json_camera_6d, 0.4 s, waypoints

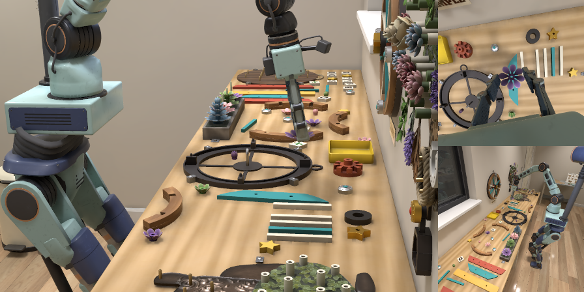R 176 -41 1493, 22 94 28, -2 29 -96, 61. Base. Camera 1368, -3 -96 -29
{"arm": {"position": [0.176, -0.041, 1.493], "rotation": [0.976, -0.199, -0.084, -0.023, 0.290, -0.957], "gripper": 0.061}, "base": [0.000, 0.000, 0.000]}

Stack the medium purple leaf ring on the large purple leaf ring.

{"arm": {"position": [0.176, -0.041, 1.493], "rotation": [0.976, -0.200, -0.084, -0.022, 0.291, -0.957], "gripper": 0.059}, "base": [0.000, 0.066, 0.000]}
